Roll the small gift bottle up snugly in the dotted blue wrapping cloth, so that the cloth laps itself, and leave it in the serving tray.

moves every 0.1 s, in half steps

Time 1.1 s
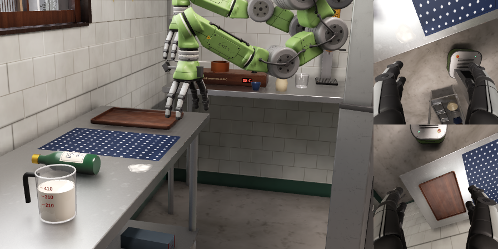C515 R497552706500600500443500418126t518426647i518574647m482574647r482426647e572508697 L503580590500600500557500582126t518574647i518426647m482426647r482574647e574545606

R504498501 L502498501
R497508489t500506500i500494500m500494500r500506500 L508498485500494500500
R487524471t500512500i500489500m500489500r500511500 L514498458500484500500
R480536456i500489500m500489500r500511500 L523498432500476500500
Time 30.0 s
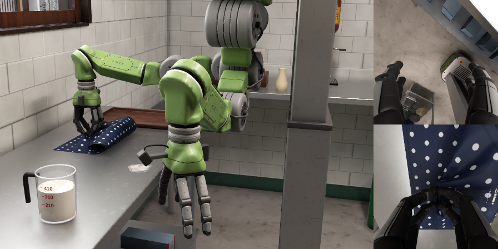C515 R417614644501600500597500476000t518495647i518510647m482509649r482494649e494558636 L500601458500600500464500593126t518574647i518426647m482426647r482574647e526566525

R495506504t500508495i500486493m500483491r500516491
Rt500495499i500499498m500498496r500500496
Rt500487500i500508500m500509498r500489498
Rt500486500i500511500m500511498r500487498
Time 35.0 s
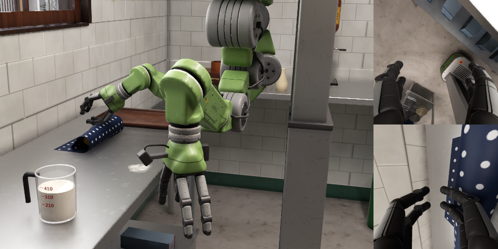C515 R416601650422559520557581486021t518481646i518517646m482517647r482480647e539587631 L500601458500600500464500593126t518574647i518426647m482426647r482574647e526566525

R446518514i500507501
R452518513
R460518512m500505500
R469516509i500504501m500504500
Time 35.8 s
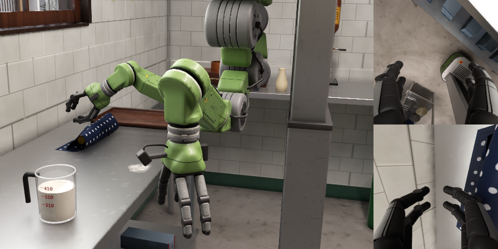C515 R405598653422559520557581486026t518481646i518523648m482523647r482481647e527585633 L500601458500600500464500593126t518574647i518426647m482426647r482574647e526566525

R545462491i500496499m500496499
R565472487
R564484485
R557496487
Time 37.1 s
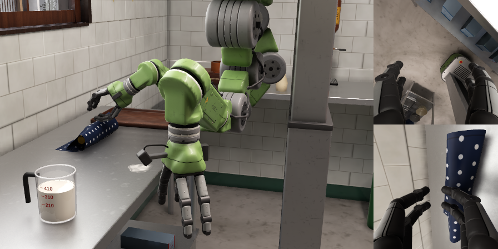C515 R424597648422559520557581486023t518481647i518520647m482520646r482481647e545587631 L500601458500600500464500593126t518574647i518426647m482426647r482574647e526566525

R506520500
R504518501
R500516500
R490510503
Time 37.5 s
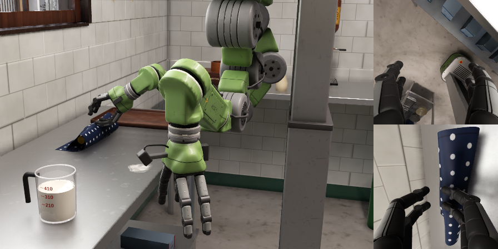C515 R425601648422559519557581485022t518481647i518519646m482519646r482481647e547588631 L500601458500600500464500593126t518574647i518426647m482426647r482574647e526566525

R477502507
R464500511i500503501m500502501
R458498513i500504501
R452500513
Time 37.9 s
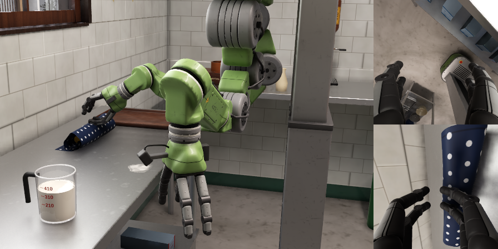C515 R418600650422559520557581485020t518481647i518516646m482517646r482481647e540588631 L500601458500600500464500593126t518574647i518426647m482426647r482574647e526566525

R448500514i500505501m500504501
R446504514m500504502
R444510515i500506502m500505502
R444514517
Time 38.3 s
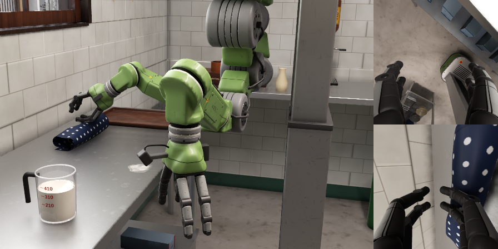C515 R406600653422559520557581485020t518481647i518516646m482517646r482481647e528585633 L500601458500600500464500593126t518574647i518426647m482426647r482574647e526566525

R448518516i500507502m500506501
R452518514i500507502m500506501
R458518513i500508502m500506501
R466516510i500507501
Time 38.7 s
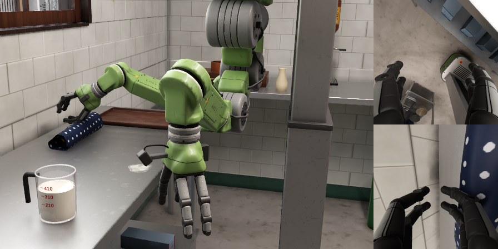C515 R394601655422559520558580485022t518481647i518518647m482518647r482481647e518582634 L500601458500600500464500593126t518574647i518426647m482426647r482574647e526566525

R473512508
R485500507
R499484502
R510468499m500499499
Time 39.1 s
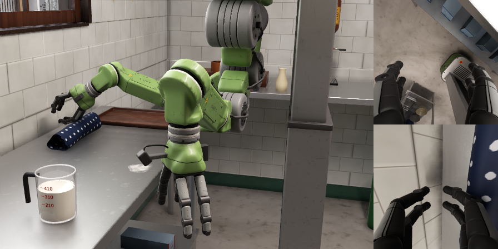C515 R391601657423560519558580485027t518481646i518523648m482523648r482481647e514580635 L500601458500600500464500593126t518574647i518426647m482426647r482574647e526566525

R518458497500498500500t500497500i500501499m500500499r500497500
R525468494497500489500t500491500i500505499m500506499r500491500
R529482493494500475500t500486500i500510499m500512500r500486500
R529492493492500467500t500483500i500515500m500516500r500483500
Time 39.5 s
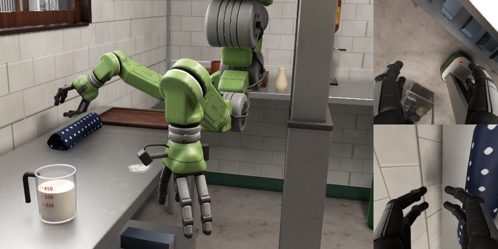C515 R396595655428567518565574484039t518473647i518528647m482527647r482474647e513578635 L500601458500600500464500593126t518574647i518426647m482426647r482574647e526566525

R530494495491500463500t500482500i500517500m500518500r500481500
R532496495491500463500t500482500i500518500m500519500r500481500
R533498492491500465500t500487500i500514500m500515500r500485500
R535502491491500465500t500492500
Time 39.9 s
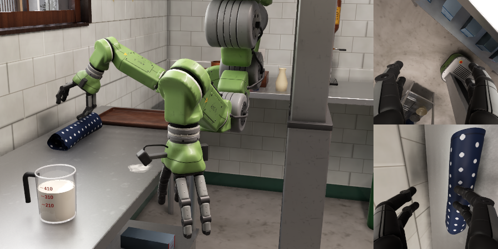C515 R402595653448584513582554480080t518452647i518547647m482547647r482453647e506570636 L500601458500600500464500593126t518574647i518426647m482426647r482574647e526566525

R536504493490500466500r500496499
R536510493490500466500
R531514493492500467500
R520508496496500480500
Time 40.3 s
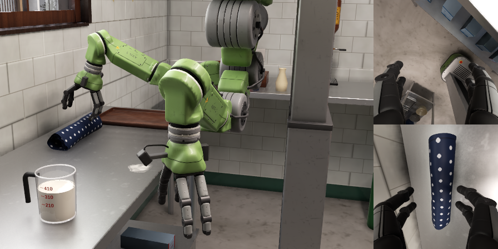C515 R409597652468594507592533477086t518449647i518551647m482551647r482449647e501563637 L500601458500600500464500593126t518574647i518426647m482426647r482574647e526566525

R508502500
R504500501499500498500
hold
hold
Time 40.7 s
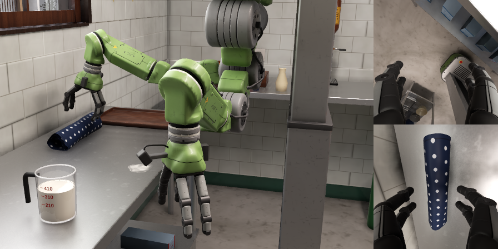C515 R411598651474596506593527476087t518448647i518551647m482551647r482449646e500562638 L500601458500600500464500593126t518574647i518426647m482426647r482574647e526566525

R501520502
R500540500501498502500
R499546502
R499542502
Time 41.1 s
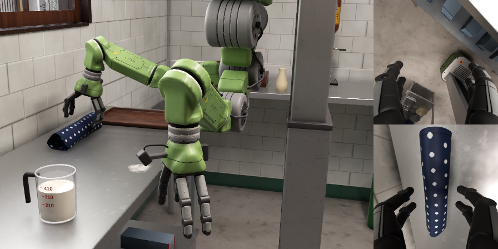C515 R411603651473596506593527477087t518448647i518551647m482551647r482449646e501565637 L500601458500600500464500593126t518574647i518426647m482426647r482574647e526566525

R497538503
R494534502
R492532502
R492528502
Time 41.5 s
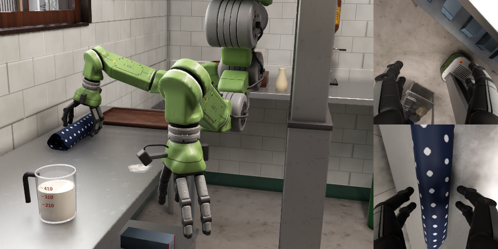C515 R409613652473596506593527477087t518448647i518551647m482551647r482449646e501567637 L500601458500600500464500593126t518574647i518426647m482426647r482574647e526566525

R497516503
hold
hold
Rt500506500i500499500m500498500r500503500
Rt500511500i500493500m500493500r500509500
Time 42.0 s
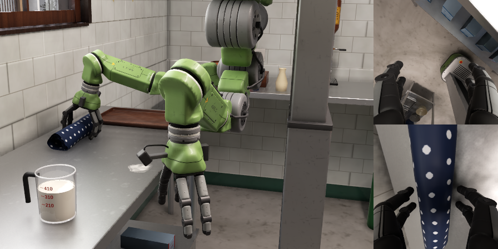C515 R408615652473596506593528477087t518449647i518551647m482551647r482449646e501568638 L500601458500600500464500593126t518574647i518426647m482426647r482574647e526566525

Rt500514500i500489500m500489500r500512500
Rt500509500i500489500m500489500r500512500
Ri500489500m500489500r500511500
Rt500490500i500495500m500495500r500505500
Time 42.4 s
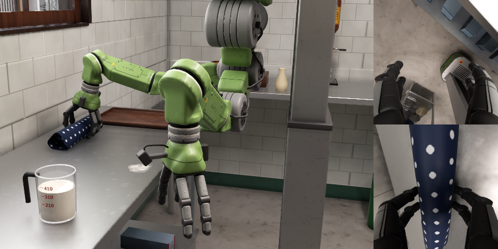C515 R408615652473596506593528477062t518462647i518540647m482539647r482461646e501568638 L500601458500600500464500593126t518574647i518426647m482426647r482574647e526566525

Ri500495500m500495500r500505500
Rt500505499i500495499m500495499r500505499
Rt500517498i500487498m500487498r500513498
Rt500523497i500480496m500480496r500521496
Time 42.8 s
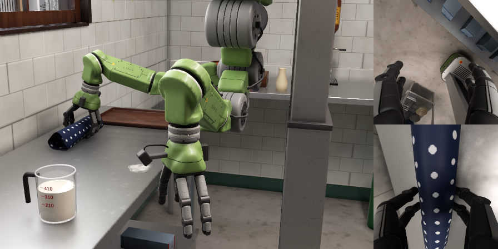C515 R408615652473596506593528477058t518462646i518536647m482536647r482462647e501568638 L500601458500600500464500593126t518574647i518426647m482426647r482574647e526566525

Rt500516497i500479495m500479495r500524495
Rt500516497m500478495
R502496499t500516497i500479495
R506484500
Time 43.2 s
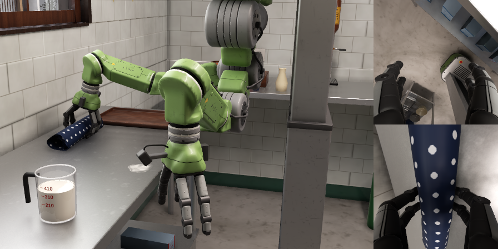C515 R408615652473596506593527477057t518463646i518536647m482536647r482463647e501568638 L500601458500600500464500593126t518574647i518426647m482426647r482574647e526566525

R512470498
R514460498
R513456496
R514458498
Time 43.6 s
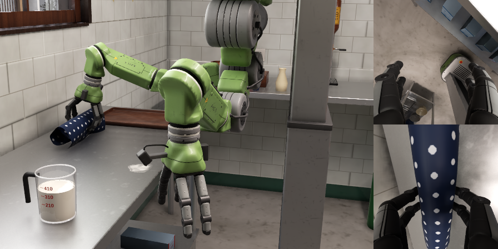C515 R411607651473596506593528477057t518463646i518536647m482536647r482463647e502567637 L500601458500600500464500593126t518574647i518426647m482426647r482574647e526566525

R512464498
R508476500
hold
hold
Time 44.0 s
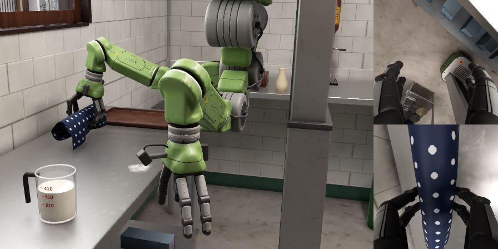C515 R412604651473596506593528477057t518463646i518536647m482536647r482463647e502566637 L500601459500600500464500593126t518574647i518426647m482426647r482574647e526566525

hold
hold
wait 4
R513490515500484500500
R522484531500470500500
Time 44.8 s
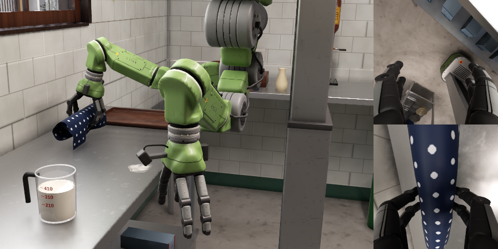C515 R412604651473596506594527479057t518463646i518536647m482536647r482463647e503566638 L500601458500600500464500593126t518574647i518426647m482426647r482574647e526566525

R526484538500464500500
R527486540499464498500
R529488539501464498500
R527486540501464498500
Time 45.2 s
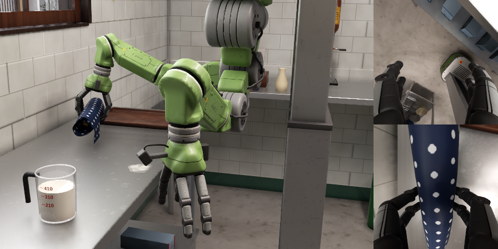C515 R418601660474596498596526508057t518463646i518536647m482537647r482463647e506564643 L500601459500600500464500593126t518574647i518426647m482426647r482574647e526566525

R527488542499464498500
R529492541499464498500
R530492543502464499500
R530494543502464499500
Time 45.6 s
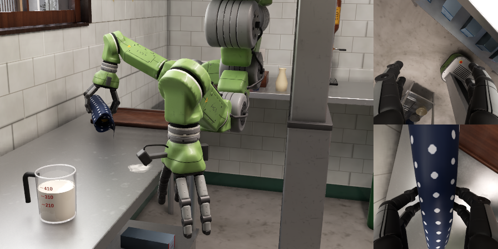C515 R424600669476597491591525533057t518463646i518536647m482537647r482463647e508562648 L500601459500600500464500593126t518574647i518426647m482426647r482574647e526566525

R530494543500464500500
R530496545499466498500
R531496547501466498500
R531498547502464499500
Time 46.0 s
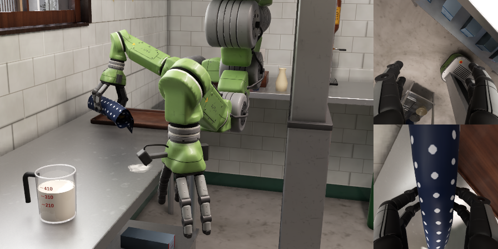C515 R430600679480597486579524556057t518463646i518536647m482537647r482463647e509559653 L500601459500600500464500593126t518574647i518426647m482426647r482574647e526566525

R532498549502464499500
R533500548502464499500
R536502550502464499500
R534502550502464499500
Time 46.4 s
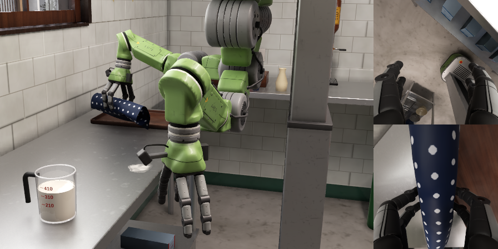C515 R437602690485597482561523576057t518463646i518536647m482537647r482463647e509555659 L500601459500600500464500593126t518574647i518426647m482426647r482574647e526566525

R534502550502466499500
R532504551502466499500
R528512550502468499500t500516497i500479495
R524518551504470499500
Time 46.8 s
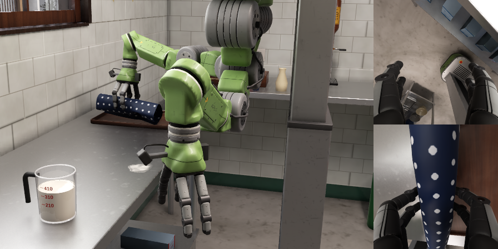C515 R443603700490597480543523588057t518463646i518536647m482537647r482463647e509551666 L500601459500600500464500593126t518574647i518426647m482426647r482574647e526566525

R518526553504474499500
R514528552502476499500
R509524545502484499500
R510516539
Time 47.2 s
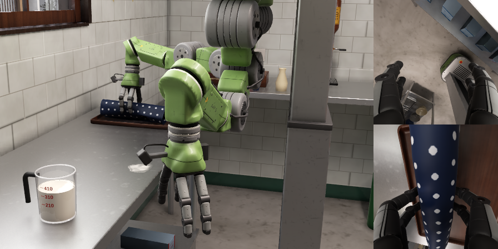C515 R446611712495598479525521595056t518463646i518536647m482537647r482463647e507549673 L500601459500600500464500593126t518574647i518426647m482426647r482574647e526566525

R509510531
R510506526
R508504520
R507504515501500502500
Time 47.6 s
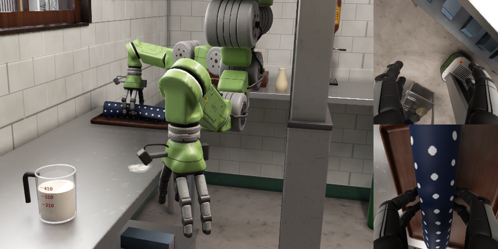C515 R448614718495598479524521595056t518463646i518536647m482537647r482463647e506548677 L500601459500600500464500593126t518574647i518426647m482426647r482574647e526566525

R505500509t500509499i500487498m500485498r500515498
Rt500498500i500501500m500501500r500501500
Rt500490500i500511500m500510500r500490500
Rt501488500i500513500m500513500r500488500
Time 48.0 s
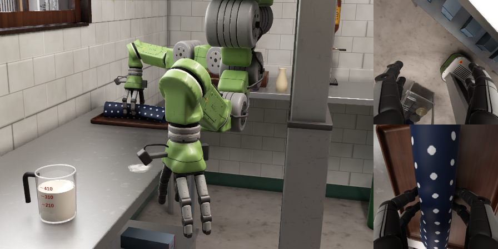C515 R448614720495598480524521595061t518461647i518537647m482538647r482462647e506548678 L500601459500600500464500593126t518574647i518426647m482426647r482574647e526566525

Ri500512500r500488500
Rt500496500i500506500m500505500r500494500
Ri500501500r500499500
hold
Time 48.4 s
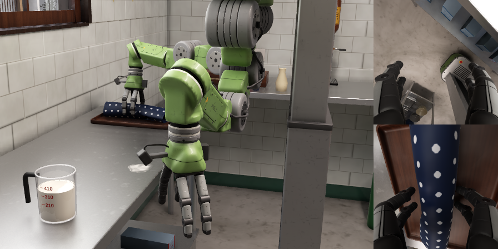C515 R448614720495598480524521595081t518452647i518548647m482548647r482451647e506548678 L500601459500600500464500593126t518574647i518426647m482426647r482574647e526566525

hold
hold
R501498498
hold
R501498498
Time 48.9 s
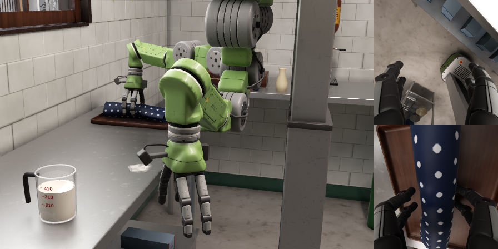C515 R448614719495598480524521595081t518452647i518548647m482548647r482452647e506548677 L500601459500600500464500593126t518574647i518426647m482426647r482574647e526566525

R501498498
hold
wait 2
R501474498511500497500t500498500i500502500m500502500r500498500e502504485
R501450496522500496500
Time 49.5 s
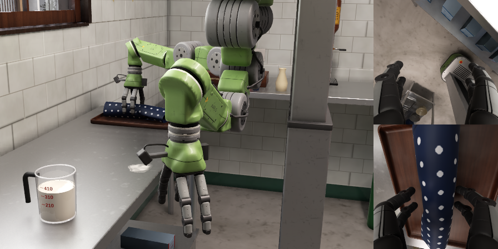C515 R448610720496599485525515596082t518451647i518549647m482549647r482451647e506549676 L500601459500600500464500593126t518574647i518426647m482426647r482574647e526566525

R501442496524500495500
R503444495521500494500
R501448496515500495500
R501452498509500495500
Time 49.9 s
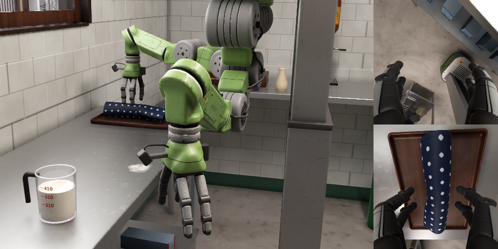C515 R448599719499600499525501597084t518450647i518550647m482550647r482450647e507547670 L500601458500600500464500593126t518574647i518426647m482426647r482574647e526566525

R508454491505506496500
R513454481502514499500
R522458470500524500500
R531460464500530500500
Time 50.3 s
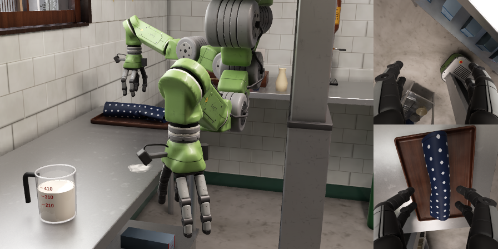C515 R451591716500600501535499594084t518450647i518550647m482550647r482450647e509544667 L500601459500600500464500593126t518574647i518426647m482426647r482574647e526566525

R533466459500532500500e529488470
R533470457498532499500
R531474457498534499500
R528480460498532499500
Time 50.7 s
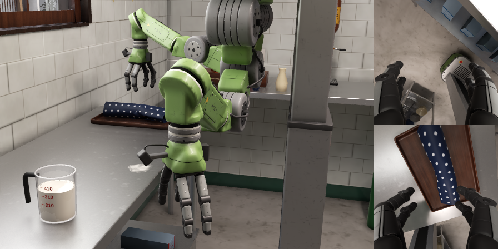C515 R458583705499600501559500581084t518450647i518550647m482550647r482450647e516542660 L500601458500600500464500593126t518574647i518426647m482426647r482574647e526566525

R518486476498520499500
hold
hold
hold
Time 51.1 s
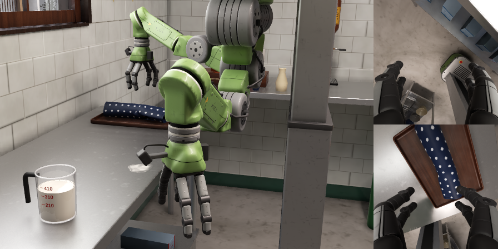C515 R460582704500600500564500577084t518450647i518550647m482550647r482450647e518542658 L500601459500600500464500593126t518574647i518426647m482426647r482574647e526566525

hold
R504500499
hold
R504500501
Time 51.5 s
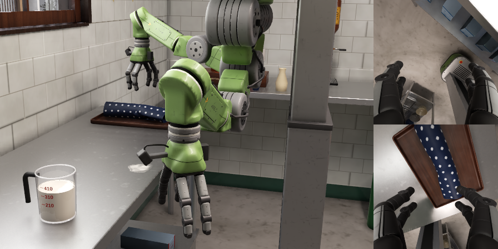C515 R460582703500600500563500577084t518450647i518550647m482550647r482450647e518542658 L500601459500600500464500593126t518574647i518426647m482426647r482574647e526566525

hold
hold
hold
hold
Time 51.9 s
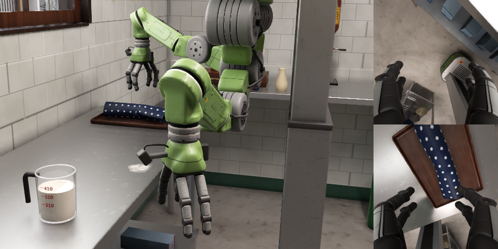C515 R460583704500600500563500577084t518450647i518550647m482550647r482450647e518542658 L500601459500600500464500593126t518574647i518426647m482426647r482574647e526566525

hold
hold
hold
hold
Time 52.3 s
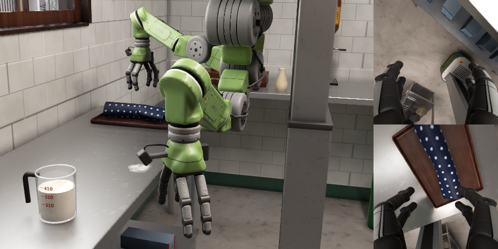C515 R460583704500600500563500577084t518450647i518550647m482550647r482450647e518542658 L500601459500600500464500593126t518574647i518426647m482426647r482574647e526566525

done
